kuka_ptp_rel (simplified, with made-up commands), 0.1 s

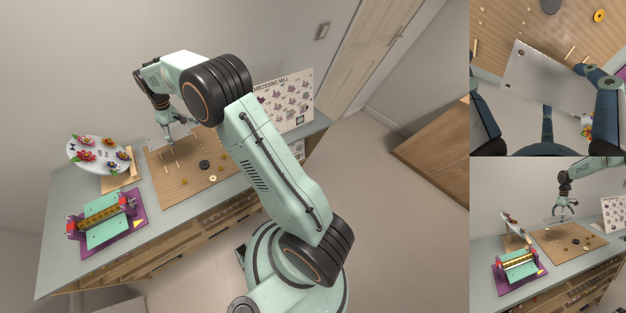R joints -17 42 66 -2 66 -75, 592 185 167, 0 0 -100, -5 100 0, 130, tips 0 -110 128, 47 27 147, -48 27 147. Torso joints 309. Base. Camera 33 176 691, 50 -27 -82, -47 -88 0

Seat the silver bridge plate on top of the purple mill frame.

PTP_REL {A1 -2.27, A2 -0.92, A3 0.60, A4 -0.20, A5 0.37, A6 2.33}
GRIP(115.1)
